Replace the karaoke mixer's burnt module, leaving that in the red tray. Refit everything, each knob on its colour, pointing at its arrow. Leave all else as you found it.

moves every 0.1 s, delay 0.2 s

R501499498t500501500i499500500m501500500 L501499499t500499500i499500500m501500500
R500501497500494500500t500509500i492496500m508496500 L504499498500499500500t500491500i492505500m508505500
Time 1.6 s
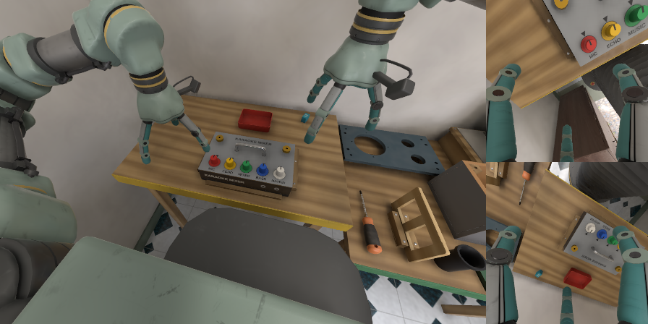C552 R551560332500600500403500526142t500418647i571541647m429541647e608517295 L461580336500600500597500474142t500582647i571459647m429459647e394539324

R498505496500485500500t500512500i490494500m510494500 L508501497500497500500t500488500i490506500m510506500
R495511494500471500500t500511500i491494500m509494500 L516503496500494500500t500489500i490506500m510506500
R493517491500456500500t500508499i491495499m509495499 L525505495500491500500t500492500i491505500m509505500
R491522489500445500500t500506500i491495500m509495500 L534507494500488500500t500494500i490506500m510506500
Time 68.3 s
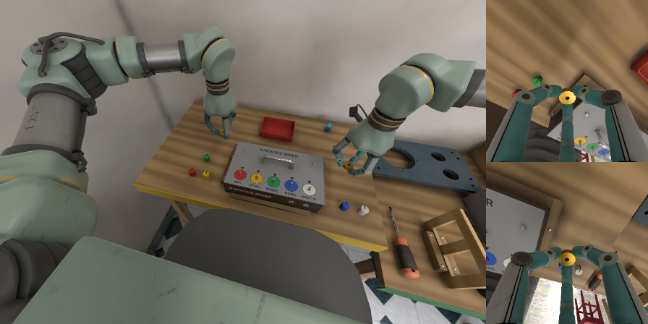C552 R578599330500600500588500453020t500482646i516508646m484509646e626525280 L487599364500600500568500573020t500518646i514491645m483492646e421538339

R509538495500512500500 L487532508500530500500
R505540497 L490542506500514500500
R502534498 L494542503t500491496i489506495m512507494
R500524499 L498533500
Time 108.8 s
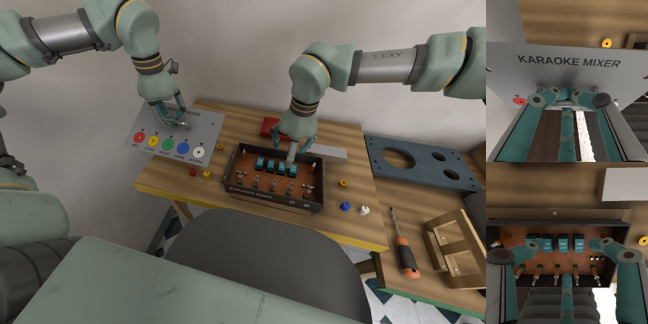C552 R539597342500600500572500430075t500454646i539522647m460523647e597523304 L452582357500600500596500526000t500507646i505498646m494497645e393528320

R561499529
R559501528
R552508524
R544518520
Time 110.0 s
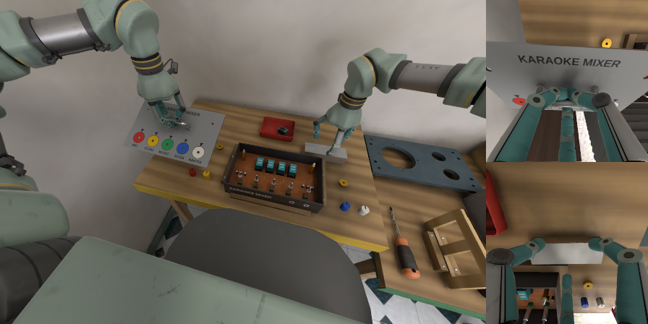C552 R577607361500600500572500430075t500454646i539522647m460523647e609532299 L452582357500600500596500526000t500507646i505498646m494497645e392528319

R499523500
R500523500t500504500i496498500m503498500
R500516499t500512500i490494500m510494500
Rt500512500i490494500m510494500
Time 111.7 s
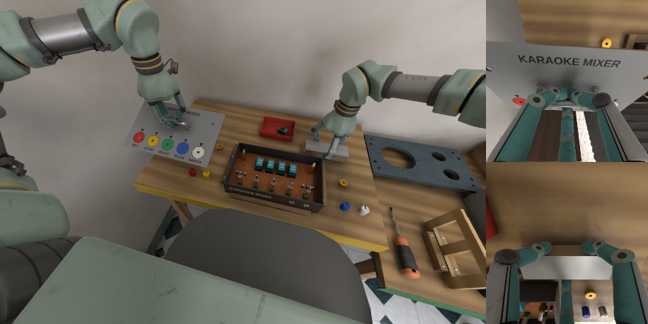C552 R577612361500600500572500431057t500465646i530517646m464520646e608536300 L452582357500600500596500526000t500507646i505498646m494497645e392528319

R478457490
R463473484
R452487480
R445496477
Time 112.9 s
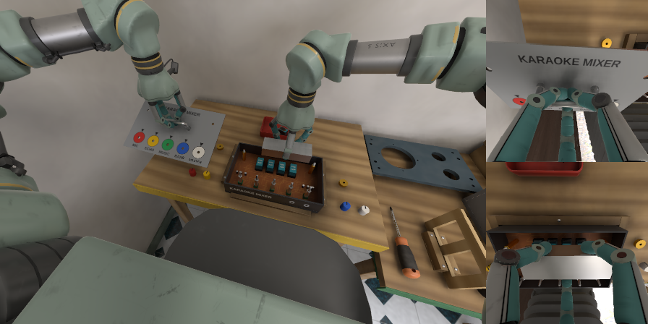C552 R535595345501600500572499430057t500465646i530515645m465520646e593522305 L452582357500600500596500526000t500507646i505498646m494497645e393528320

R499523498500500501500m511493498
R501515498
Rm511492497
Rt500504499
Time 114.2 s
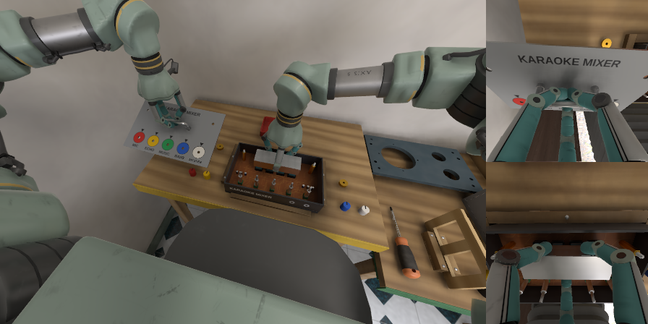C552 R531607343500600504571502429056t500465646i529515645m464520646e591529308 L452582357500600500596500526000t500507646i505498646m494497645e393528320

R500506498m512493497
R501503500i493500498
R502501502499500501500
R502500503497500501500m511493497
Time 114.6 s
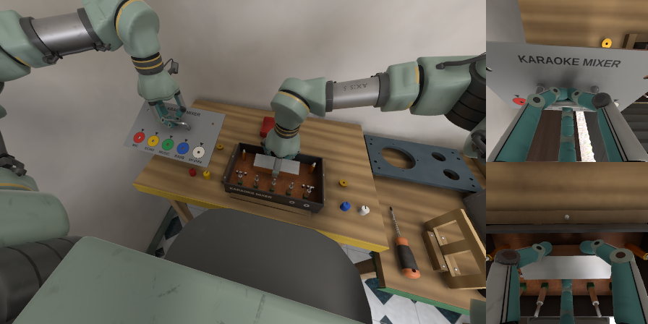C552 R531611342502599511571506429056t500465646i529514646m465520647e591530309 L452582357500600500596500526000t500507646i505498646m494497645e393528320

R502501504493500502500
R501503503489500503500
R501504502490500503500i494501499
R501504500493500502500
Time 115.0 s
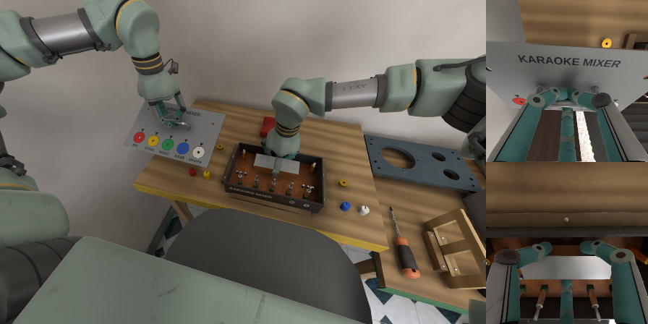C552 R531612344501600507571504429056t500466646i529514645m464520647e591532309 L452582357500600500596500526000t500507646i505498646m494497645e393528320

hold
hold
Ri493501499
hold
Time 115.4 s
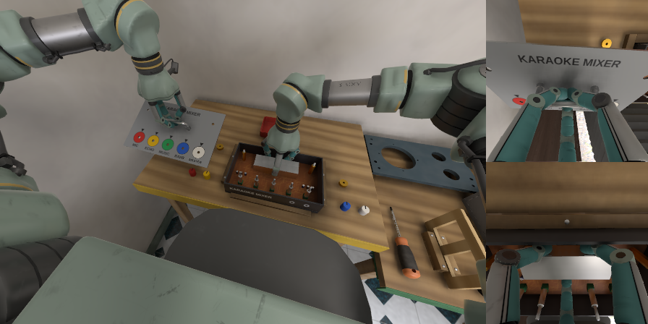C552 R531613344498600497570499429055t500466646i529514645m464520647e590534310 L452582357500600500596500526000t500507646i505498646m494497645e393528319

hold
Rt500502500i497501500m506496499
R501498499t500499500i501500500m501500500
Rt500498500i502501500m499501500
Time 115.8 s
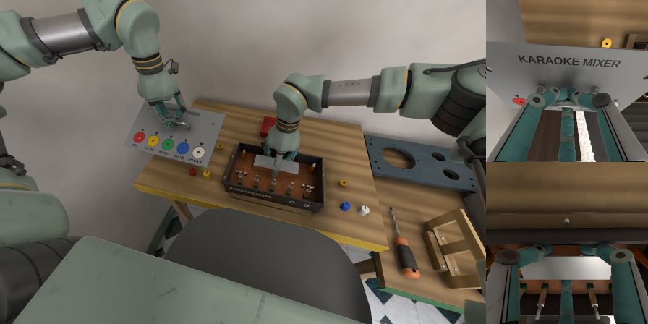C552 R531614344498600497570499429055t500466646i528514645m464520647e590534310 L452582357500600500596500526000t500507646i505498646m494497645e393528320

Rt500497500i503502500m498501500
Rt500496500i503502500m497502500
R501497498t500494500i507505500m496503500
R501489498t500494501i509507501m497502500
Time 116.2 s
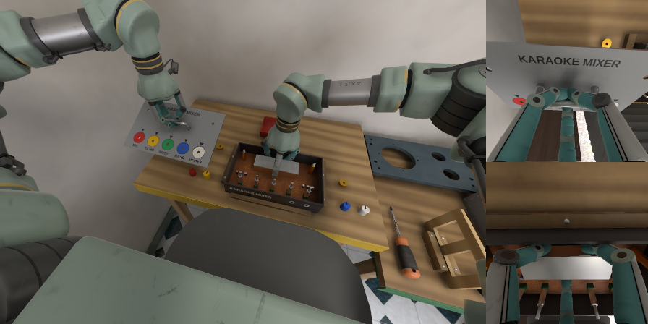C552 R531613344498600497570499429060t500463646i531515645m462521647e590534310 L452582357500600500596500526000t500507646i505498646m494497645e393528320

R501478498i509507501m501500500 L502497498
R501461499i507506501m503499500 L507497497
R505452497t500504500i498500501m504498500 L515497495
R521457492t500512500i490495500m510495500 L525497492
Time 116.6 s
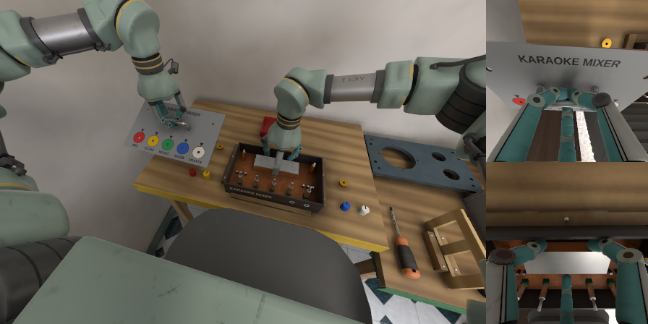C552 R532609344498600497570499429074t500457647i539522646m460523647e590532309 L452582357500600500596500526000t500507646i505498646m494497645e393528320

R539471486t500512500i490494500m511494500 L534497489
R553486481501500500500t500511500i490493500m511494500 L544497486
R559495480501499499500i490494500m506496500 L551497485
R559498480i495497500m505497500 L554497484
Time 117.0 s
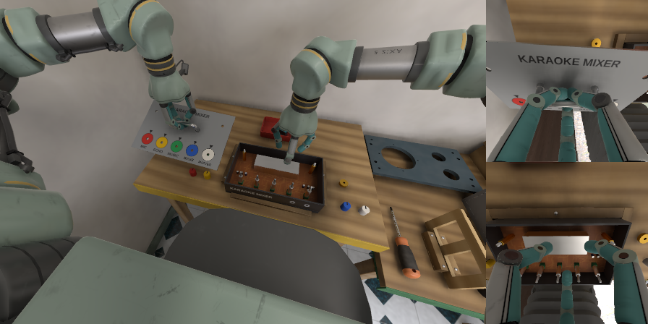C552 R540596341498600498570499429054t500468647i532519647m469518647e596523304 L461582355500600500596500526000t500507646i505498646m494497645e397528323

R559499480m501499500 L554497484
R558499480t500505498i496498498m506497498 L553498483
R559499479501500499500t500501500i498499500m502499500 L553497483
R558499479 L553497483
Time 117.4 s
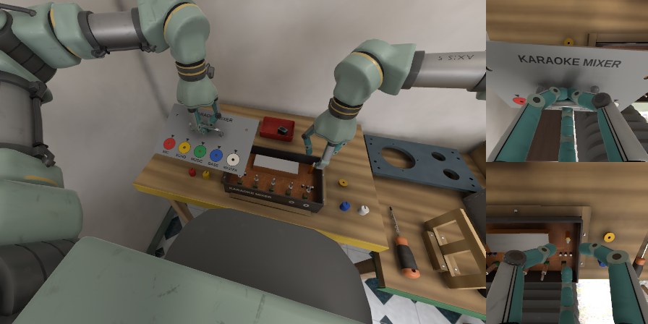C552 R560595335499600499571500430041t500473647i525515647m475515647e612521293 L479582350500600500596500526000t500507646i505498646m494497645e409526331

R556498480t500498501 L554497484
R547499483 L554498484
R535499487500499500500 L553498484
R520499492 L552498484
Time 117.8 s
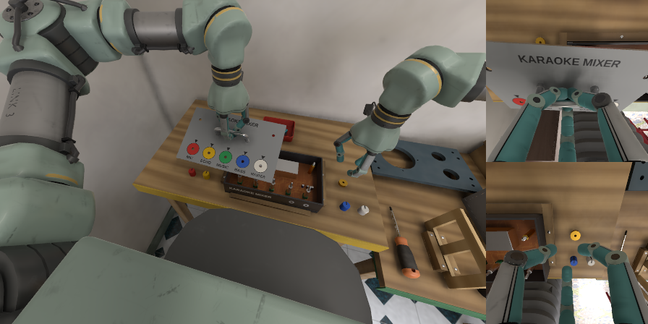C552 R580595328500600500571500430038t500474647i524514647m476514647e626522279 L498582344499600500596501526000t500507646i505498646m494497645e425525338

L551497485
R501499499500500499500 L547497486
L542498487
L532498489
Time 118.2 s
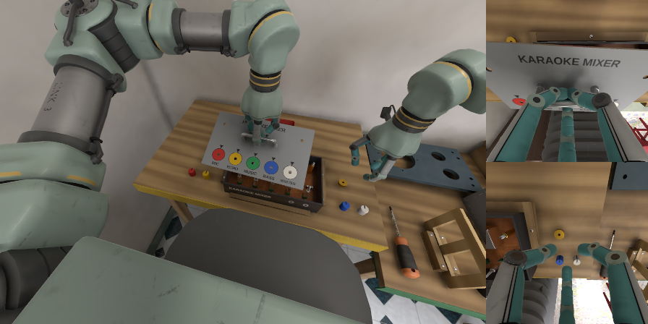C552 R587596326499600500572500430038t500473647i524514647m476514647e631523272 L516582339499600500596501526000t500507646i505498646m494497645e444525341

R498498499 L523498492
L512497495
hold
hold
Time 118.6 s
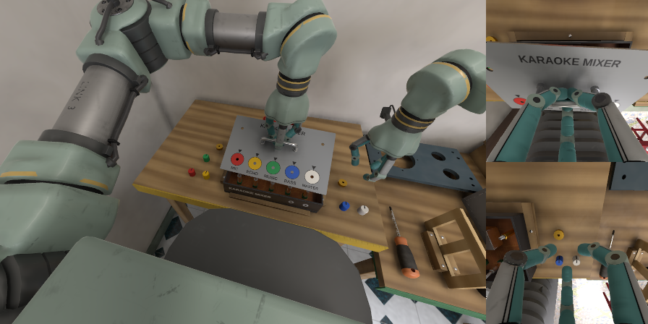C552 R587596326500600500572500430038t500473647i524514647m476514647e630523272 L528582336499600500596501526000t500507646i505498646m494497645e457524342

hold
hold
hold
hold
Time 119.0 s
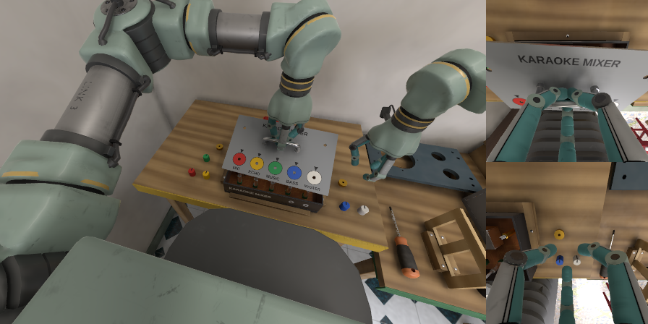C552 R587596326500600500572500430038t500473647i524514647m476514647e631523272 L528582336500600500596500526000t500507646i505498646m494497645e458524341

hold
R498498500
hold
hold
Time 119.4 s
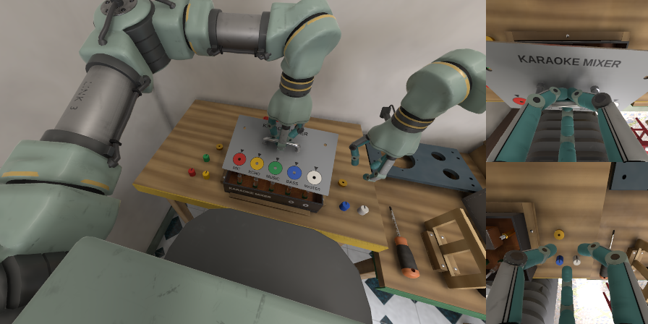C552 R587596326500600500572500430038t500473647i524514647m476514647e631523272 L528582336500600500596500526000t500507646i505498646m494497645e458524341

hold
L499506499500498500500
L498515499500496500500
L498522499500495500500
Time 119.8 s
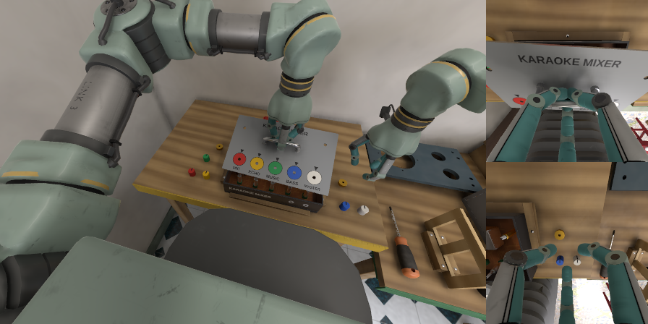C552 R587596326500600500572500430038t500473647i524514647m476514647e630523272 L528582336500600500596500526000t500507646i505498646m494497645e458524341

L498521499500496499500
L499517501
L499514503500499500500
L500512506
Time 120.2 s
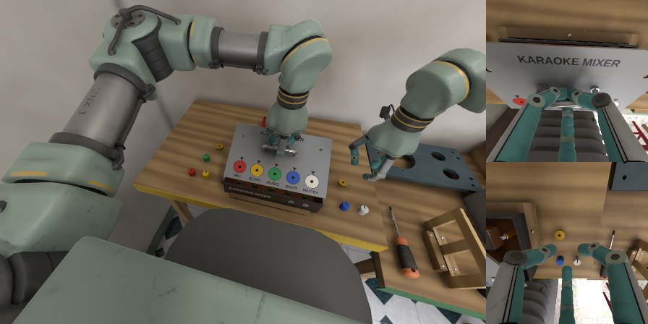C552 R587596326500600500572500430038t500473647i524514647m476514647e630523272 L528590336500600500595500531000t500507646i505498646m494497645e458529343

L501511506
L500510504
L499510502
L499511500
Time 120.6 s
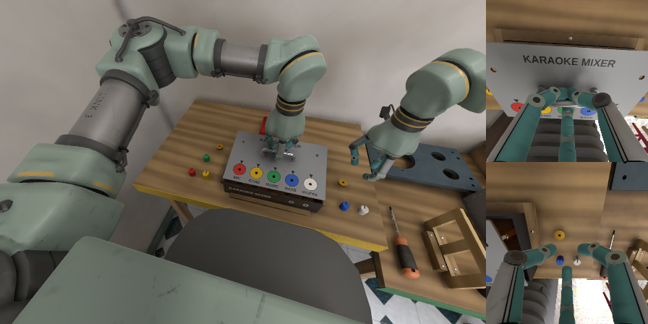C552 R587596326500600500572500430038t500473647i524514647m476514647e630523273 L529595338500600500595500532000t500507646i505498646m494497645e459533343

L499511500
L499512499
L499512499
L499508499
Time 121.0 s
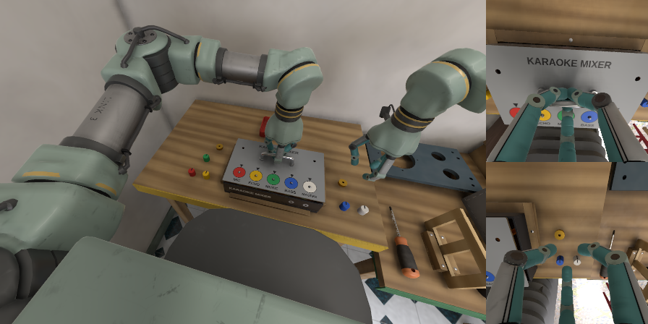C552 R587596326500600500572500430038t500473647i524514647m476514647e630523273 L529600338500600500595501532000t500507646i505498646m494497645e459536344

hold
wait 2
L499499499t500492496i491505494m509504495
Lt500501501i502499501m499499501
Lt500509500i509494500m492494501
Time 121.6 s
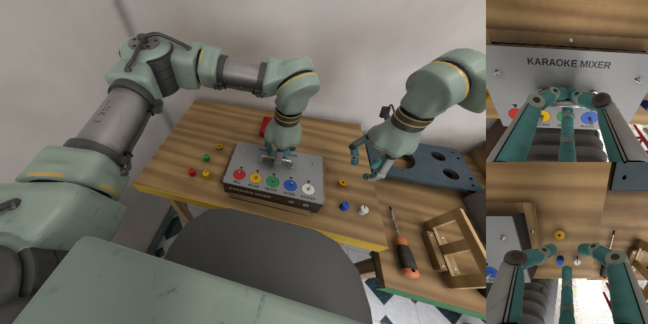C552 R587596326500600500572500430038t500473647i524514647m476514647e630523273 L529603338500600500595500532000t500507646i505497646m494497645e459538344

Lt500517500i516491500m485491501
Lt500517499i516491500m485491500
R498498499 L498497499t500511500
R497494500500499500500 L498487499
R496490500500496500500 L496476501500497500500
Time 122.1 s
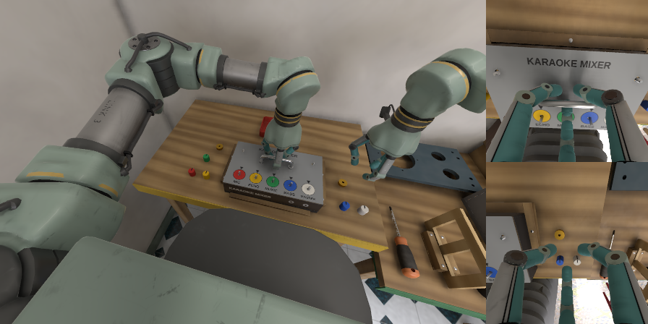C552 R587596326500600500572500430038t500473647i524514647m476514647e630523273 L529603338500600500595500532026t500522647i518490646m482490646e459538344

R496489501500486500500 L483471510500486500500
R495492501500474500500 L467474519500472500500
R493495502500464500500 L451483529500460499500
R492498503500459500500 L444492533500454500500
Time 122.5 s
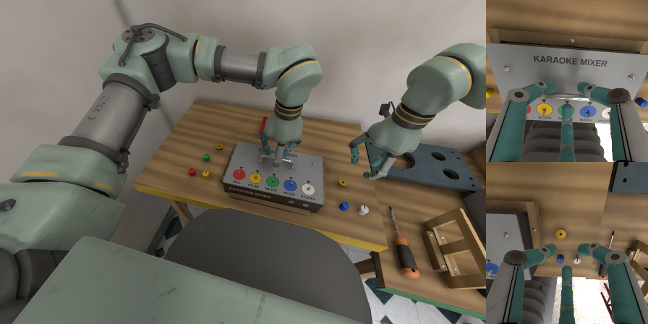C552 R586593326500600500575500434038t500473647i524514647m476514647e630521273 L528597339500600500593501536037t500527647i523487647m477487646e457534344

R492499503500458500500 L441498535500452500500
R493502502500460500500 L441499534500451501500
R494508501501470500500 L442499534501451500500
R496516500501482500500 L443501533501451500500
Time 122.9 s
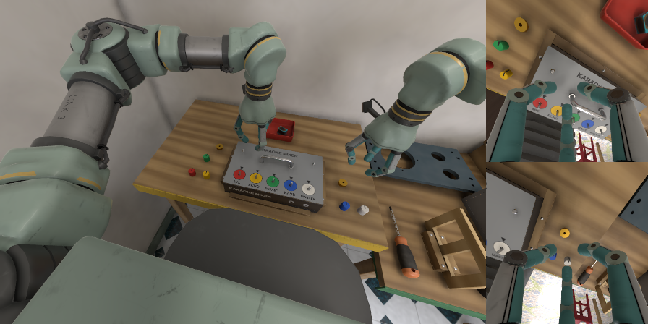C552 R584593328500600499597500475038t500473647i524514647m476514647e628520274 L510593350500600500563500577038t500527647i523487647m477487646e440534343

R497523500 L449510531501454500500
R499527500500498500500 L456519526500459501500
R499529499 L469530518500473501500
R500529499 L481536511500486501500e491529499
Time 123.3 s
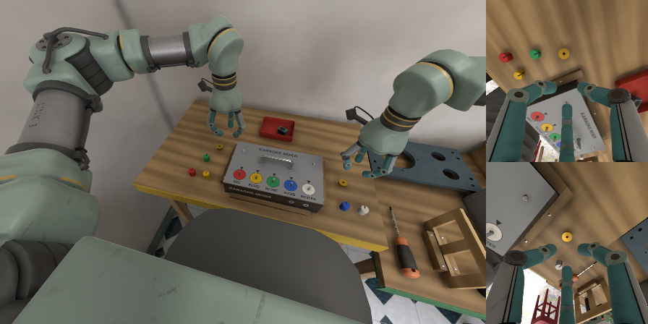C552 R583598328500600500600500502038t500473647i524514647m476514647e628522276 L490594363501600500509500600038t500527647i523487647m477487646e423537340

R500525499e499513507 L492537504e496528500
R500519499 L497533501
R500510499 L499520499
L500510498
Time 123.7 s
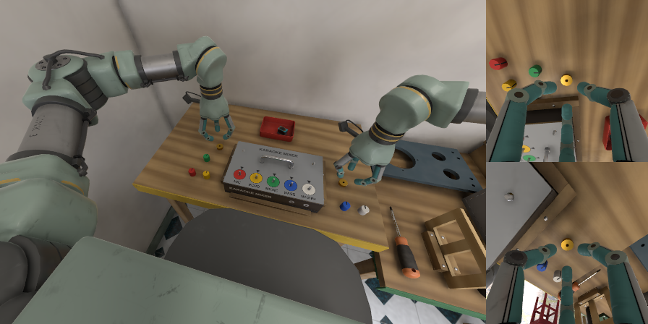C552 R583608328500600500600500502038t500473647i524514647m476514647e628528279 L482605368500600500484500599038t500527647i523487647m477487646e418546339

hold
hold
hold
R500499499
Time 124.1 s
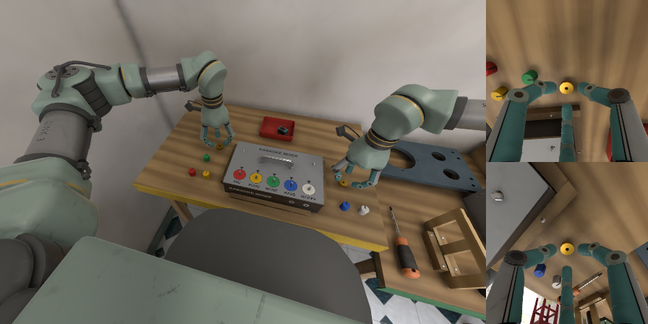C552 R583611328500600500600500502038t500473647i524514647m476514647e628529279 L482611368500600500484500599038t500527647i523487647m477487646e417549339

hold
L500498499
R501499499 L501498499
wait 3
R500506499 L500506498
